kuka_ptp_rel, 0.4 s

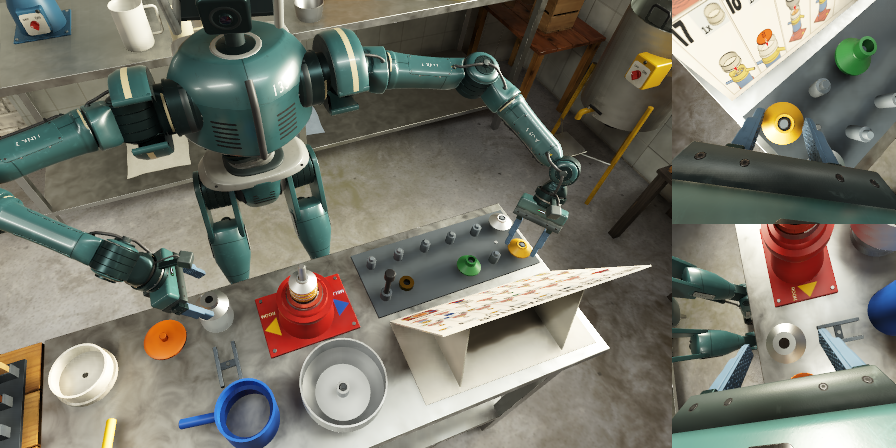R joints 109 73 -124 126 -73 52 -48, 347 -201 120, 1 49 -87, 100 0 0, 92. L joints 61 79 -84 61 -52 63 -88, 430 561 29, 27 -40 -88, -81 -58 1, 54. Torso joints 412. Base. Camera 844 -93 926, -57 21 -80, 35 94 1

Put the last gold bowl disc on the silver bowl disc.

R: PTP_REL {A1 0.01, A2 0.05, A3 -0.01, A4 0.02, A5 0.00, A6 0.01, A7 -0.03}
L: PTP_REL {A1 3.40, A2 3.47, A3 1.88, A4 6.55, A5 -4.07, A6 2.47, A7 5.70}
L: GRIP(45.0)
